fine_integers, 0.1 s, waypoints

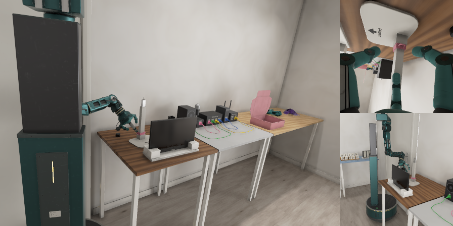R 305 -383 906, 43 -53 -73, 89 38 24, 69, tips 0 -43 152, 37 21 152, -37 21 152. Base. Camera -1034 -208 1408, 92 -29 -27, -27 -96 11
30481,-38292,90641,14120,19404,-2491,6920,0,-4327,15214,3700,2136,15203,-3699,2136,15221,0,0,0

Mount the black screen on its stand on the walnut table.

28989,-39490,92421,17584,14832,-576,7381,0,-4595,15213,3878,2224,15203,-3961,2271,15219,-63,0,3
